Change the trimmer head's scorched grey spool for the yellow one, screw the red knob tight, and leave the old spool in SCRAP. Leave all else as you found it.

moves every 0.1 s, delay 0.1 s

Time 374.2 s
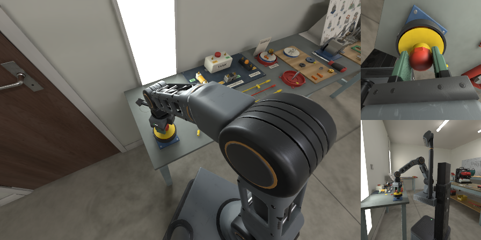C558 R482635325500600500551500586041e528542269 E527558

R502500500500511500500
hold
hold
R501500500500500500500
hold
hold
hold
R500500500500500500500
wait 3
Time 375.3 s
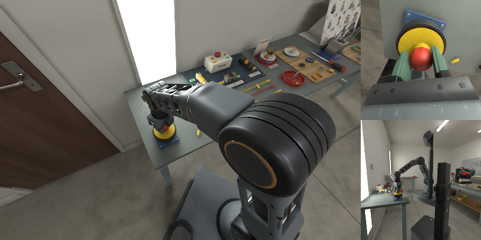C558 R482635325500600500560500580041e528542269 E527558

R500500500500500500511
hold
hold
hold
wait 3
R501500500500484500500
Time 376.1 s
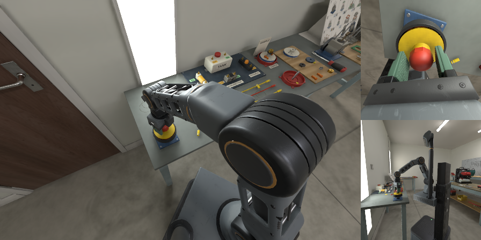C558 R482635325500600500560500580052e528542269 E527558

R502499500500462500500
R501499500501449500500
R501500500501446500500
R500500500500446500500
R500500500500446500500
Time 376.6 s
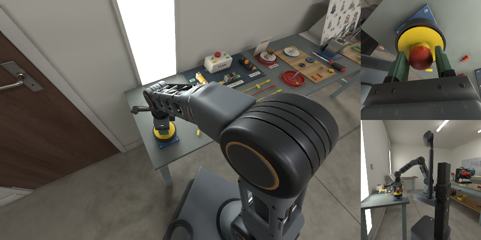C558 R483635325500600500474500597052e528541269 E527558

R500500500500445500500
R500500500500445500500
R500500500500446500500
R500500500500446500500
R500500500501446500500
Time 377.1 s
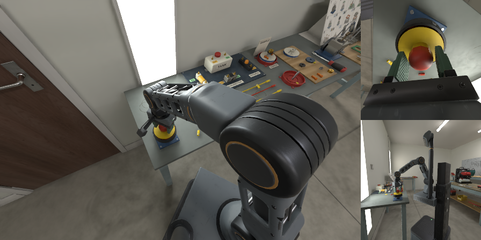C558 R483635325500600500403500526052e528541269 E527558

R500500500501446500500
R500500500500445500500
R500500500500445500500
R501500500500446500500
R501500500500446500500
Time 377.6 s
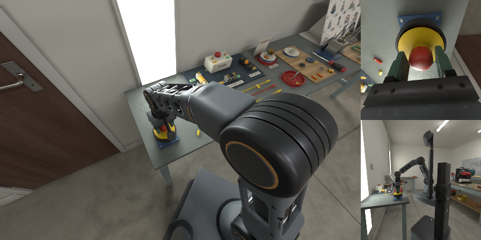C558 R483635325500600500429500429052e528541269 E527558

R500500500501446500500
R500500500501446500500
R500499500500445500500
R500500500500445500500
R500500500501446500500
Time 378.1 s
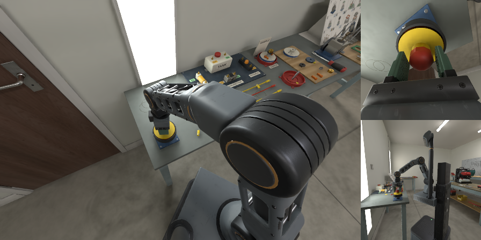C558 R483635325500600500526500404052e528541269 E527558

R500500500501446500500
R500500500500447500500
R500500500500448500460
R501500500501462500460
R501499500501481500460
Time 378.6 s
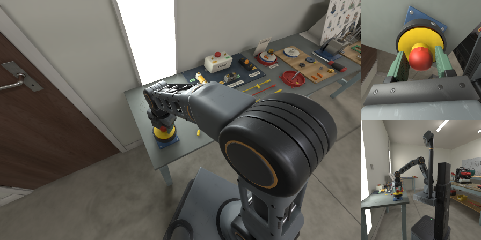C558 R483635325500600500593500464047e528541269 E527558

R500499500500494500460
R501500499499499500460
R501500499500500500490
R500500499500500500490
R500500499499500500490
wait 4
R501500499499523500500
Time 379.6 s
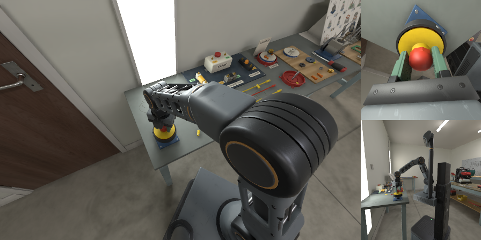C558 R483635325500600500595500469041e528541269 E527558

R501500499499545500500
R500500499499551500500
R500500499499551500500
R500500499499552500500
R500500500499552501500
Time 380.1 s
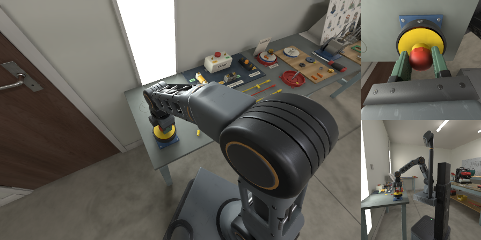C558 R483635325500600501542501409041e528541268 E527558

R500500500499551501500
R500500500499551501500
R499500500499552501500
R499500500499552501500
R500500501499552501500
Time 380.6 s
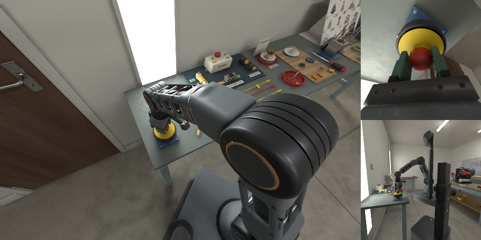C558 R483635325501600501447501416041e528541269 E527558

R500500501499552501500
R500500501499551501500
R500500501500551502500
R500500501500552502500
R500500501500552502500
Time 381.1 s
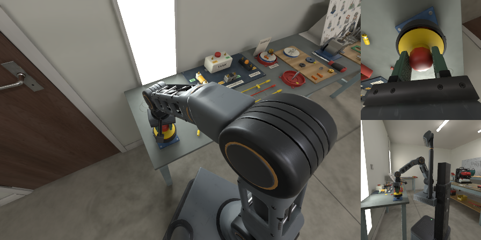C558 R483635325501600500400501498041e528541269 E527558

R501500501500551501500
R501500501500551501500
R501500501500552501500
R501500501500549501500
R502500501500534501500
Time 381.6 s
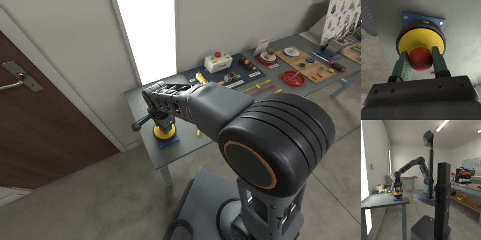C558 R482635325501600500443501582041e528542269 E527558

R502500501501518501500
R502500501501511501500
R502500501501510501500
R502500501501510501500
R502500501501509500500
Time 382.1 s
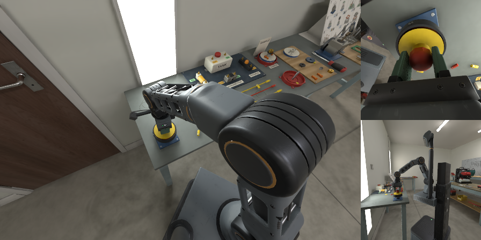C558 R482635325500600500474501596041e528542269 E527558

R502500501501509500500
R502500501501510500500
R502500501501510500500
R502500501501509500500
R502500500501509500500
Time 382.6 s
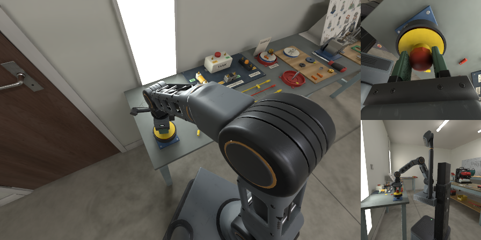C558 R482635325500600500492500600041e528542269 E527558

R502500500501510500500
R502500500500510500500
R502500500500511500500
R502500500500511500500
R502500500500511500500
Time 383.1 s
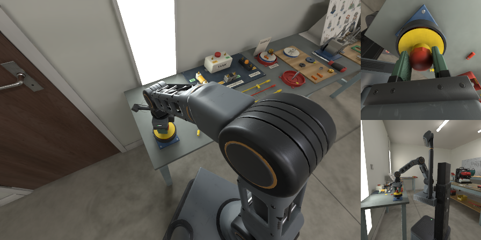C558 R482635325500600500509500600041e528542269 E527558

R502500500500509500500
R500500500500499500500
hold
hold
hold
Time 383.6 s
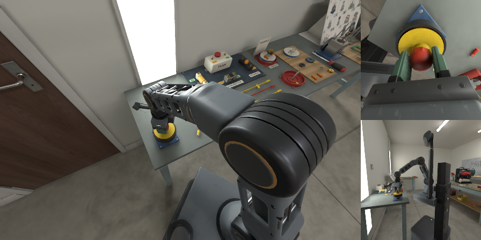C558 R482635325500600500514500599041e528542269 E527558

hold
R501500500500499500525
hold
hold
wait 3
R500499500
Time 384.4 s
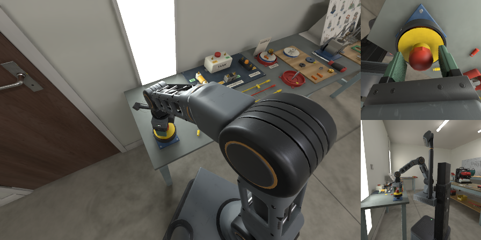C558 R482635325500600500514500599066e528542269 E527558

R500492500
R500483500
R500472500
R500462500
R500465499
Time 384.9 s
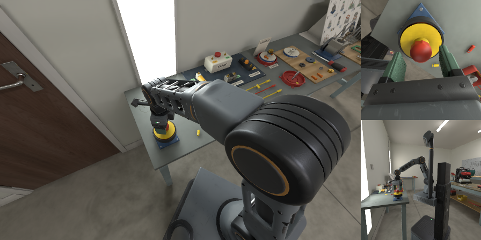C558 R482626325500600500513500599066e531539265 E527558

R500475499
R500487500
hold
hold
hold
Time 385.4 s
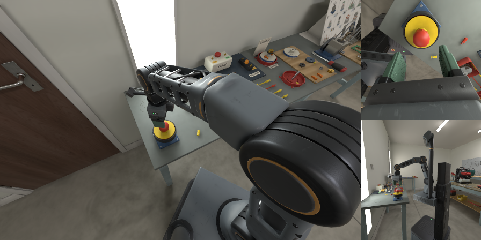C558 R482616325500600500513500599066e532538263 E527558

hold
hold
hold
hold
hold
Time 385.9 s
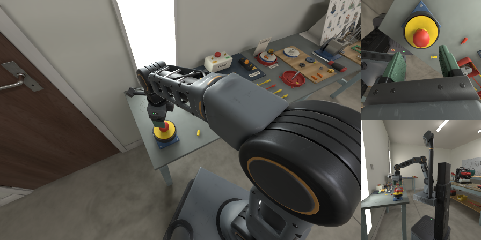C558 R482617325500600500513500599066e532538263 E527558

hold
hold
hold
hold
hold
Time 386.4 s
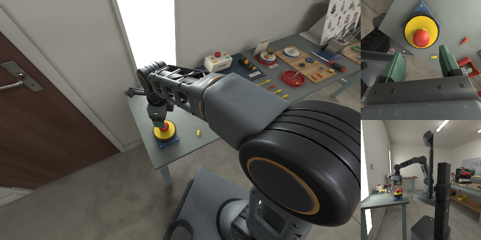C558 R482617325500600500513500599066e532538263 E527558

done
